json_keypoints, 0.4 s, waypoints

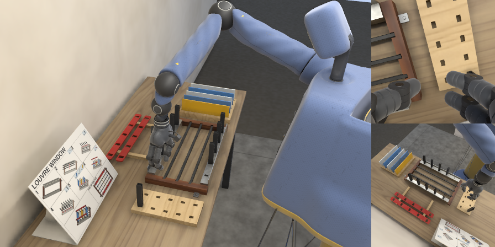R 586 225 197, -2 1 -100, -10 99 2, 33, tips 0 -29 176, 15 27 178, -15 28 178. Base. Camera -242 1155 1213, 51 -66 -55, -78 -62 3
{"arm": {"points": [587.6, 223.0, 317.4, 588.4, 198.2, 197.1, 583.0, 251.3, 197.9], "thumb": [0.0, -28.6, 176.1], "index": [15.2, 27.1, 177.7], "middle": [-15.2, 27.5, 177.8]}, "base": [0.0, 0.0, 0.000]}

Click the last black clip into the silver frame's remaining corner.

{"arm": {"points": [604.9, 337.0, 295.0, 608.4, 311.0, 174.8, 601.9, 364.2, 175.1], "thumb": [0.0, -28.3, 175.6], "index": [15.2, 27.2, 177.7], "middle": [-15.2, 27.4, 177.8]}}
